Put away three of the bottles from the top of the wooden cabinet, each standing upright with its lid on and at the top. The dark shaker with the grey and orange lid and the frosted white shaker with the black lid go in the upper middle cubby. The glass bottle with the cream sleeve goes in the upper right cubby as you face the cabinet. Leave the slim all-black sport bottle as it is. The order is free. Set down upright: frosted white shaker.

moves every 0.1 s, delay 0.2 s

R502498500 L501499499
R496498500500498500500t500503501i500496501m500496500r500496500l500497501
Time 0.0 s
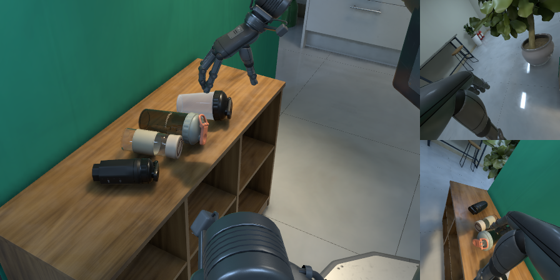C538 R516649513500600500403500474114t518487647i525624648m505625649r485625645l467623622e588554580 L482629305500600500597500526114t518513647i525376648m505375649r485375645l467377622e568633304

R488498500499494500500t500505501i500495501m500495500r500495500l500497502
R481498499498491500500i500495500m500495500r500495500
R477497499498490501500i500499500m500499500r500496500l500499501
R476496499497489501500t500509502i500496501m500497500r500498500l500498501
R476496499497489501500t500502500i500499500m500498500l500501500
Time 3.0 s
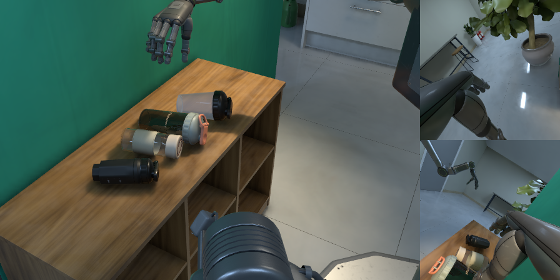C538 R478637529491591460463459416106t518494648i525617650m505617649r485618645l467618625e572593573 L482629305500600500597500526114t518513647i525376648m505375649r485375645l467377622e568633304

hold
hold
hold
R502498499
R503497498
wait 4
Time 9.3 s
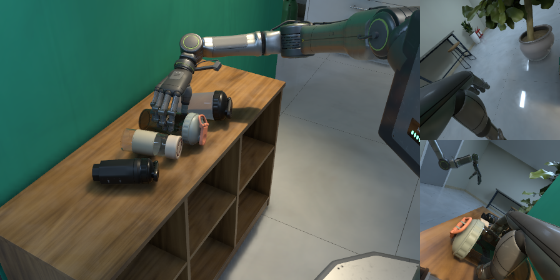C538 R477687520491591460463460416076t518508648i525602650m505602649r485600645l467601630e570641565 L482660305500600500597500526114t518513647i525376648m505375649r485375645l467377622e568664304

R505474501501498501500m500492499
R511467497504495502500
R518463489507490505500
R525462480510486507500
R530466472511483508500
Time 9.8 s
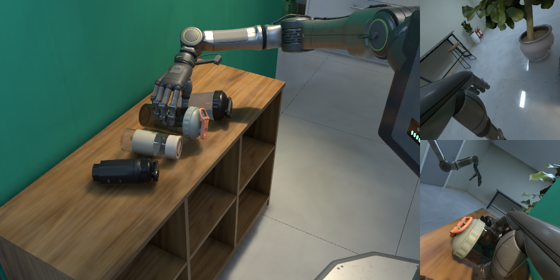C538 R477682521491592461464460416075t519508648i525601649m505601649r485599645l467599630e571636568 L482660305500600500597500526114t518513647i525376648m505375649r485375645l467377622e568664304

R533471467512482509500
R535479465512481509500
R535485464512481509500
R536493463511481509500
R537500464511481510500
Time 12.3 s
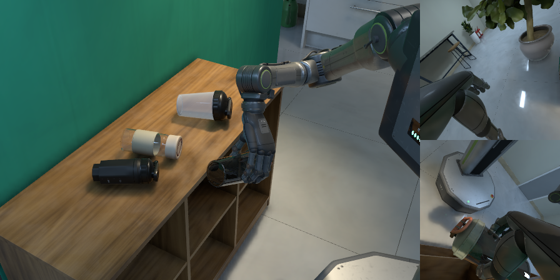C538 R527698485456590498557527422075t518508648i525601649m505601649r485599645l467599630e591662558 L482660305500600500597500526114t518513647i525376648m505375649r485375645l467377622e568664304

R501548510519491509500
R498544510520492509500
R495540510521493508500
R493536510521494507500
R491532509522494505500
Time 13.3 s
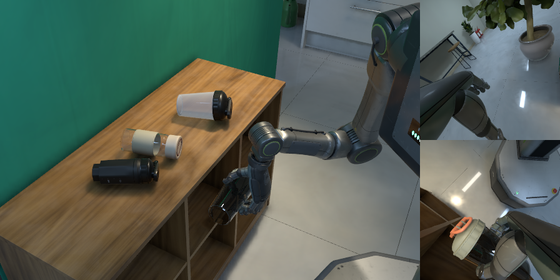C538 R523733493434569531562572469075t518508648i525601649m505601649r485599645l467599630e614696510 L482660304500600500597500526114t518513647i525376648m505375649r485375645l467377622e568664304

R485508504525494499500
R484505505526494498500
R484503506526495498500
R484502507525495497500
R485501508525495497500
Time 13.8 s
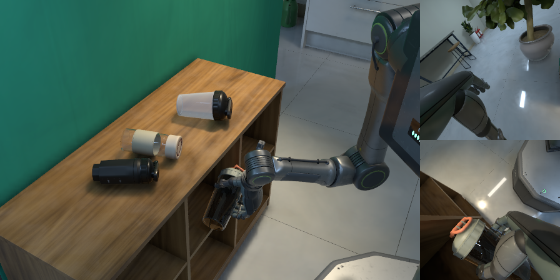C538 R517737496432557546563577498075t518508648i525601649m505601649r485599645l467599630e613701488 L482660304500600500597500526114t518513647i525376648m505375649r485375645l467377622e568664304

R485500510525495497500
R486499511525494496500
R486499513525494496500
R486499514525494496500
R487500515525494495500
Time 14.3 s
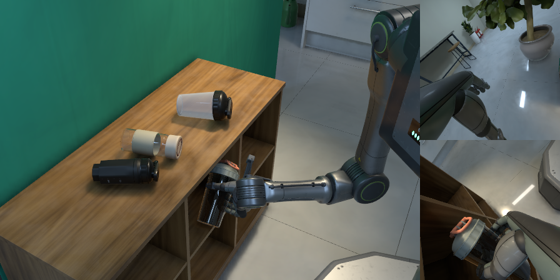C538 R511737501430540559566568532075t518508648i525601649m505601649r485600645l467599630e609702476 L482660304500600500597500526114t518513647i525376648m505375649r485375645l467377622e568664304

R488500515524494495500
R489500516524494495500
R490500516524494494500
R491500516524495494500
R491500516524495493500
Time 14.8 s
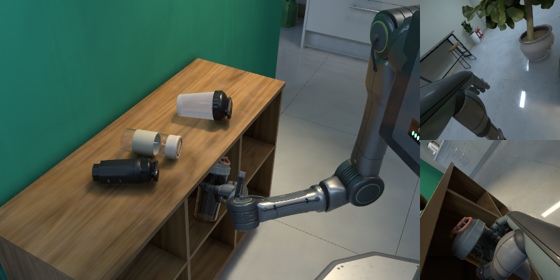C538 R505737507427524564567547558075t517508648i525601649m505601649r485600645l467599630e605702473 L482660304500600500597500526114t518513647i525376648m505375649r485375645l467377622e568664304

R491501516523495493500
R492502517523494493500
R491504518523494493500
R487505521521495493500t502530496i499483499r501495499
R482507523517496494500
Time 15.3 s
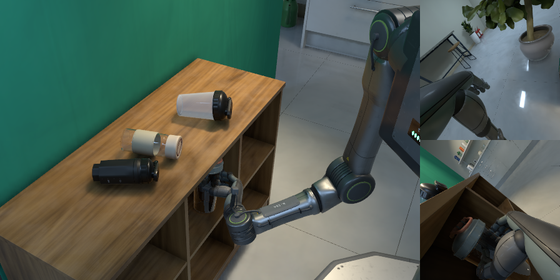C538 R501737514424509564565517574075t517508648i525601649m505601649r485600645l467599630e599702475 L482660304500600500597500526114t518513647i525376648m505375649r485375645l467377622e568664304

R478507523
R476507522
R478507518
R483508515500500500500
R488508510
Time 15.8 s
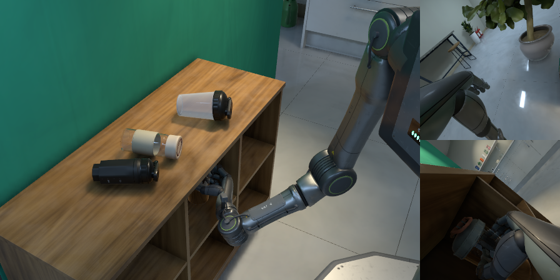C538 R494740522421502562562499579075t518508648i524601649m505601649r485599644l467599630e588701481 L482660304500600500597500526114t518513647i525376648m505375649r485375645l467377622e568664304

R493508507
R496507504
R498506502
R499504501
hold
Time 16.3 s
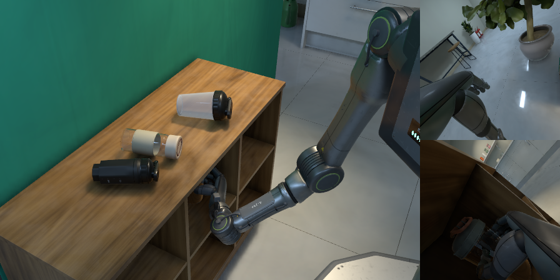C538 R489743526421501562562499579075t518508648i524601649m505601649r485599644l467599630e580699482 L482660304500600500597500526114t518513647i525376648m505375649r485375645l467377622e568664304

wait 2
Rt500523498i500487499m501494499r500496500
Rt500508500i500496500m500498500r500499500
Rt500499500i500501500m500501500r500501500
Rl500501500
Ri500501500m500501500r500501500l500502500
Rt499500500i500501500m500501500r500501500l500502500
Rt500498500i500503500m500503500r500503500l500503500
Rt499496500i500505500m500505500r500507500l501504500
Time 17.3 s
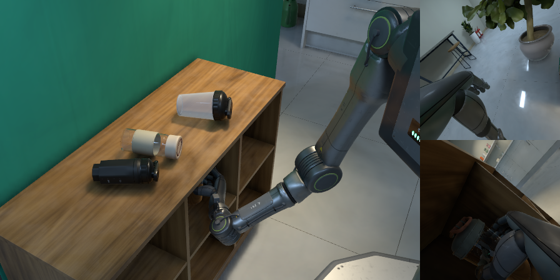C538 R489745526421502562562499579079t519506648i525603649m505602649r485601644l467600630e578698482 L482660304500600500597500526114t518513647i525376648m505375649r485375645l467377622e568664304

Ri500504500l501505500
Rt499499500i500502500
R501498499i500501500m500502500r500503500l500504499
R507498495t500497500i500504500m500505500r500506500l499507497
R514497489t500493500i500508500m500508500r500508500l499509496
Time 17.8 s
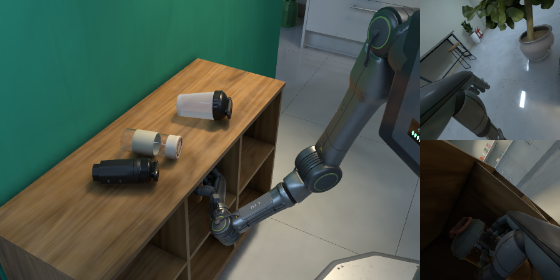C538 R489745526421502562562499579087t518502648i525608649m505607649r485607644l468607630e578698482 L482660304500600500597500526114t518513647i525376648m505375649r485375645l467377622e568664304

R522496483m500507500r500507500l500508497
R526495478499500501500
R527495475494502503500
R524494474488505505500
R519495475484507507500
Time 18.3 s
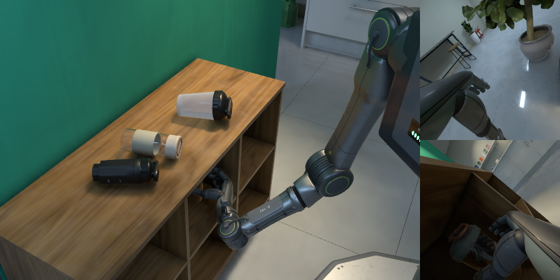C538 R495744521421502562562500579102t518496648i525616649m505615649r485616645l467616626e586700480 L482660304500600500597500526114t518513647i525376648m505375649r485375645l467377622e568664304

R514496477481508509500
R510496480480508509500
R509496481480508509500
R507496482480507509500
R506496482480507509500
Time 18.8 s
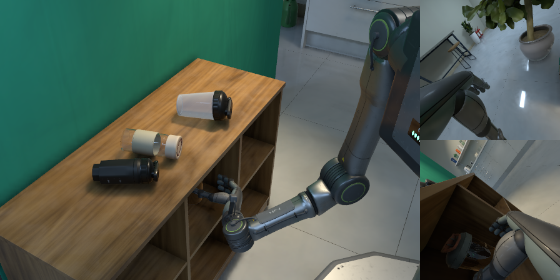C538 R502743511427510568568525569102t518495648i525616649m505616649r485617645l467617626e595702474 L482660304500600500597500526114t518513647i525376648m505375649r485375645l467377622e568664304

R505496482479507509500
R505495483479507509500
R505496485481507508500
R504496487484506507500
R503497491489504504500
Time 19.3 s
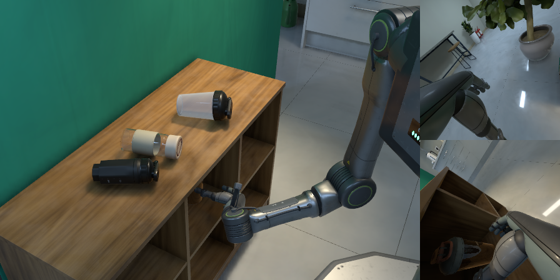C538 R505742504433522570569551550102t518495648i525616649m505616649r485617645l467617626e599702471 L482660304500600500597500526114t518513647i525376648m505375649r485375645l467377622e568664304

hold
R501499498498501501500
hold
hold
hold
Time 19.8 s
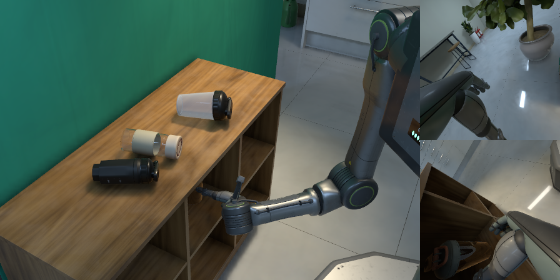C538 R506741501435528570569560540102t518495648i525616649m505616649r485617645l467617626e600702470 L482660304500600500597500526114t518513647i525376648m505375649r485375645l467377622e568664304

hold
hold
R500500502
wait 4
R501497494494501502500t500504500i500496500m500497500r500496500
R502494488488503504500t500505501i500498501m500499500l500497501
R503491482482504506500t500514501i500493501m500496500l500497502
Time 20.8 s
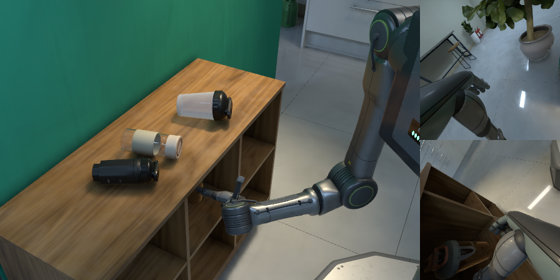C538 R506741501435528571569560540102t518495648i525616649m505616649r485617645l467617626e599702470 L482660304500600500597500526114t518513647i525376648m505375649r485375645l467377622e568664304

R503490480479505507500t500501500i500498500m500498500l500501500
R504489480478505508500t500506500i500497500m500498500l500500501
R505488479478505508500t500494499i500502499l500499501
R506488478477505508500
R507487477477505508500
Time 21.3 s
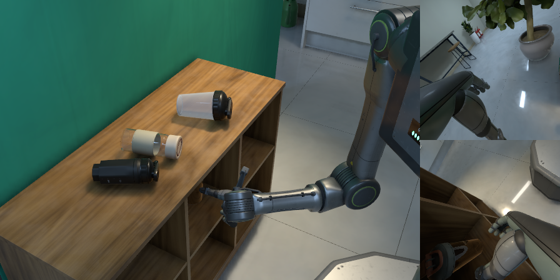C538 R507739494436539566565573521090t518503649i525610650m505612649r485613645l467616626e601702470 L482660304500600500597500526114t518513647i525376648m505375649r485375645l467377622e568664304

R508486476477505509500
R509485475477505509500
R509483473477506509500
R508482473477506509500
R508481473477506508500
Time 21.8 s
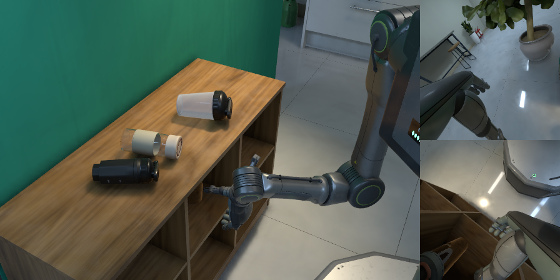C538 R510734484435551556556582490094t518500648i525611649m505612649r485613645l467612628e605702471 L482660304500600500597500526114t518513647i525376648m505375649r485375645l467377622e568664304

R507479473477506508500
R505477473477506508500
R504475474477506508500
R501473476477507507500
R499470477477507507500
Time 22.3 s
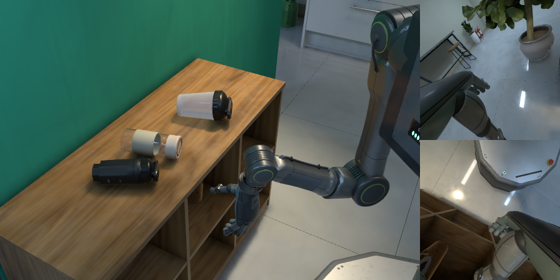C538 R513727472433560544545580459094t518500648i525611649m505612649r485613645l467612628e608702473 L482660304500600500597500526114t518513647i525376648m505375649r485375645l467377622e568664304

R494465479476508506500
R489461481476508505500
R481455486478508504500
R474452492480509502500
R467450498482509500500
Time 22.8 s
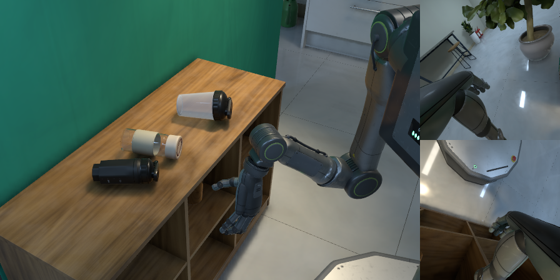C538 R512716462431565531533567433094t518500648i525612649m505612649r485613645l467612628e604702482 L482660304500600500597500526114t518513647i525376648m505375649r485375645l467377622e568664304

R463450504484510498500
R461450510486511495500
R459451515487513492500
R457452520488515489500
R456454525489516486500
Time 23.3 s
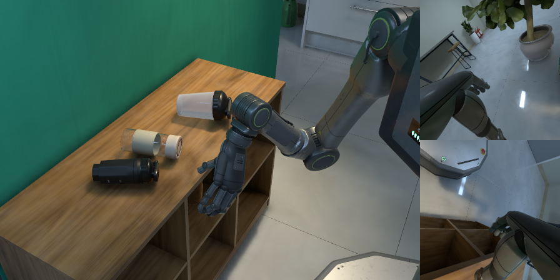C538 R499695460435573522521545413094t518500648i525612649m505612649r485613645l467612628e578694504 L482660304500600500597500526114t518513647i525376648m505375649r485375645l467377622e568664304

R457457529490516485500
R459461532491517484500
R460467535492517483500
R462472537492517483500
R463478539492516483500
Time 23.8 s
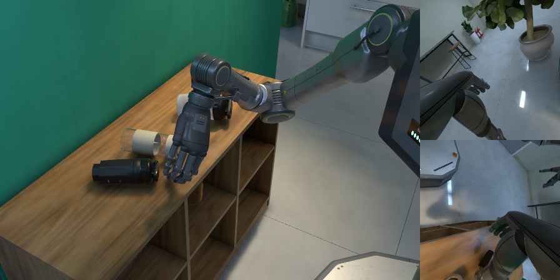C538 R484680468453585522510530405094t518500648i525612649m505612649r485613645l467612628e550670528 L482660304500600500597500526114t518513647i525376648m505375649r485375645l467377622e568664304

R464483541493516483500
R466488542494516484500
R468492541494516485500
R473495537495514486500
R479497531496511489500
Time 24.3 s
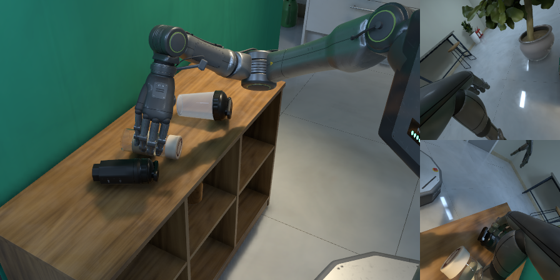C538 R468670486484597519491518402094t518500648i525612649m505612649r485613645l467612628e538650538 L482660305500600500597500526114t518513647i525376648m505375649r485375645l467377622e568664304

R486498521497508492500
R492499512
R497498506
R499498503500501500500
hold
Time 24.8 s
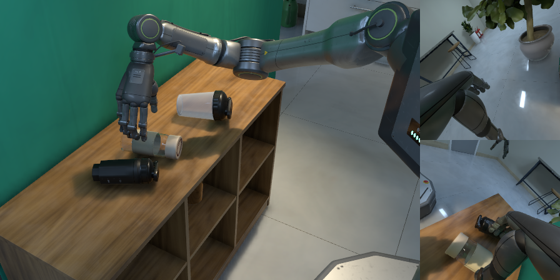C538 R460669497502599514479514403094t518500648i525612649m505612649r485613645l467612628e534643539 L482660305500600500597500526114t518513647i525376648m505375649r485375645l467377622e568664304

hold
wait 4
R502498498
hold
hold
hold
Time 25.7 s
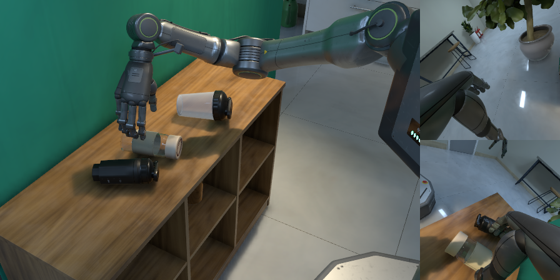C538 R459669498503599514478514404094t518500648i525612649m505612649r485613645l467612628e533643539 L482660305500600500597500526114t518513647i525376648m505375649r485375645l467377622e568664304

hold
R503508503496500501500
R505517507492501502500
R506527509490501502500
R505531507490501503500
R503532504492501502500
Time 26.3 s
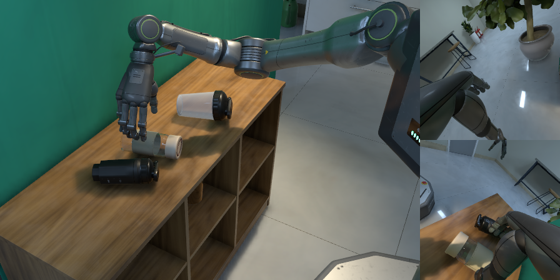C538 R460672499502599510477510403094t518500648i525612649m505612649r485613645l467612628e536644541 L482660304500600500597500526114t518513647i525376648m505375649r485375645l467377622e568664304

R502530501
R501526500
R501522500t500502500i500498500m500498500r500498500l500498501
R501517500t500505500i500494500m500495500r500495500l500495502
R502514500t500505500m500495500r500495500l500495502
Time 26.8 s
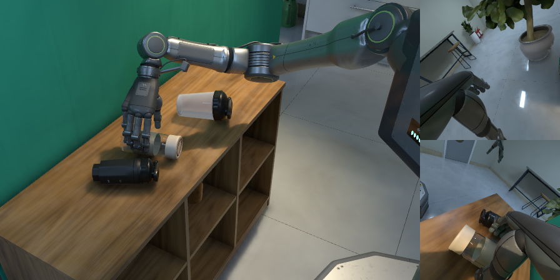C538 R461684500500600500476500403094t518500648i525612649m505612649r485613645l467612628e542649543 L482660305500600500597500526114t518513647i525376648m505375649r485375645l467377622e568664304

R502509499t500505500i500494500m500495500r500495500l500495501
Rt500505500i500494500m500495500r500495500l500495500
Rt500505500i500494500m500495500r500495500l500496500
Rt500505500i500494500m500495500r500495500l500496500
R500498500t500505500i500494500m500495500r500495500l500495500
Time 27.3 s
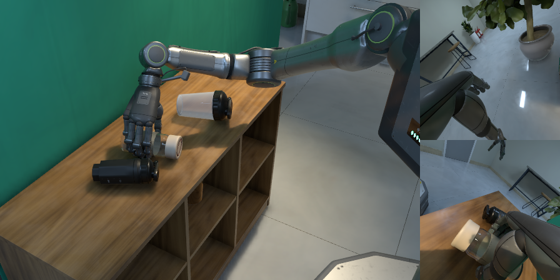C538 R461690500500600500476500403080t518506648i525603649m505605649r485606645l468604630e543652541 L482660305500600500597500526114t518513647i525376648m505375649r485375645l467377622e568664304

Rt500505500i500495500m500495500r500495500l500495500
Rt500505500i500495500m500495500r500495500l500496500
Rt500499500i500501500m500495500r500495500l500495500
Rt500501500i500499500m499500500r500495500l500497500
Rt500513500i500494500m500498500r500495500l500499500
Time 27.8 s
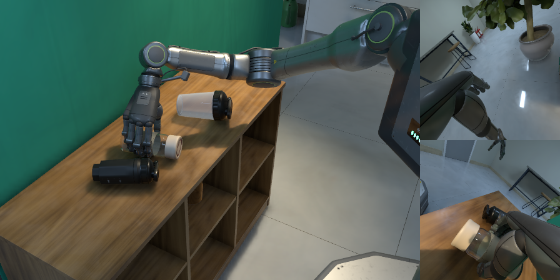C538 R461690500500600500476500403068t518511648i525597649m505597649r485598645l468597630e543652541 L482660305500600500597500526114t518513647i525376648m505375649r485375645l467377622e568664304

Rt501526497i500488499m500496499r500498500
Rt501533495i500484498m500492498r500496500
Rt501531495r500495499
Rt501531494i499482497m500490498l500498500
Rt501531495
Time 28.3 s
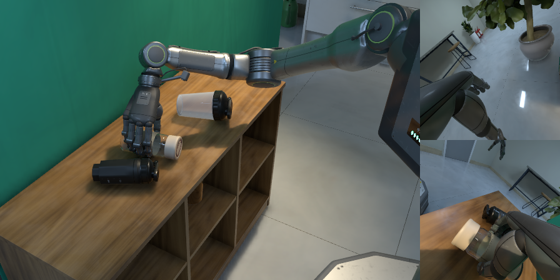C538 R460690500500600500476500403065t519513648i525596649m505596649r485596645l467594630e543652541 L482660305500600500597500526114t518513647i525376648m505375649r485375645l467377622e568664304

hold
R501493499t500531495
R501484499
R505474502502497501500
R512467505506493501500
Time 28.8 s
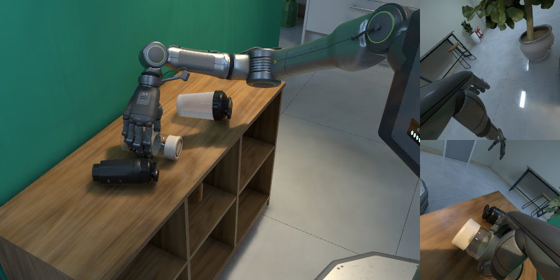C538 R461690500500600500476500403064t519513648i524595649m504595649r485595644l467592630e543652541 L482660305500600500597500526114t518513647i525376648m505375649r485375645l467377622e568664304

R520466509510488501500
R526469512514484502500
R530474514515482502500
R534479515516481502500
R538483515516480502500
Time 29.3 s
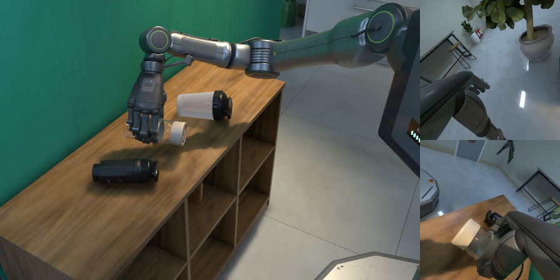C538 R465679503498600509487509401064t519513648i524595649m504595649r485595644l467592630e543646546 L482660305500600500597500526114t518513647i525376648m505375649r485375645l467377622e568664304

R541486515516480503500
R546488514515480503500t499532495
R552491512514479503500
R559495508513479502500
R565498503511478502500
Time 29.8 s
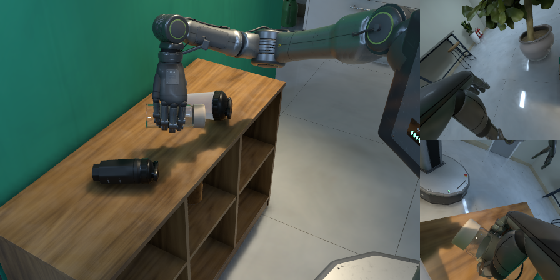C538 R480673510488595529513531406064t519513648i524595649m504595649r485595644l467592630e548641553 L482660305500600500597500526114t518513647i525376648m505375649r485375645l467377622e568664304

R568502501509479501500
R568506503507480501500
R565510506506483500500
R559512509504485499500
R546510508502489498500
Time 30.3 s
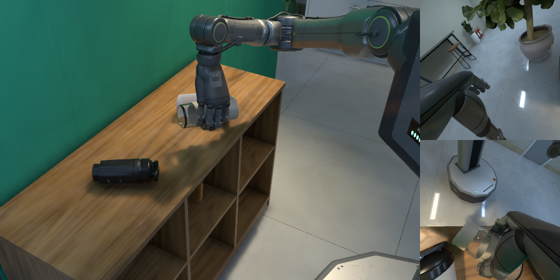C538 R504672513473588538538546420064t518513648i524595649m504595649r485595644l467592630e563634566 L482660305500600500597500526114t518513647i525376648m505375649r485375645l467377622e568664304

R528505505
R514501502500497498500
R505500500
hold
hold
